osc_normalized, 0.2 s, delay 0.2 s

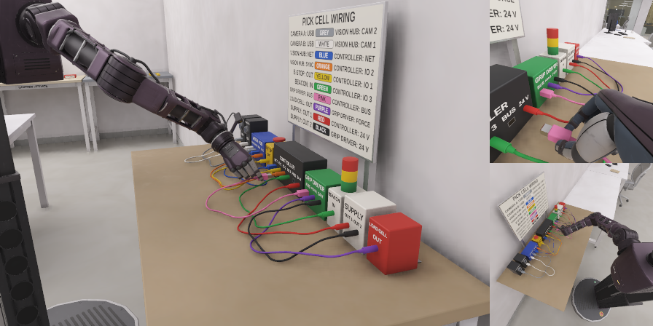R 411 -574 65, 54 -25 -81, -42 -91 0, 6, tips 14 26 104, 13 50 106, 6 38 52, -8 36 47, -18 35 43. Base. Camera -272 -1308 417, 63 72 -30, 75 -66 -2

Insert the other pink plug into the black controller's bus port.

[0.044, -0.030, -0.026, 0.002, 0.000, 0.020, 1.00, 0.000, 0.000, 0.000, 0.000, 0.000, 0.000, 0.000, 0.000, 0.000, 0.000, 0.000, 0.000, 0.000, 0.000, 0.000, 0.000, 0.000, 0.000]
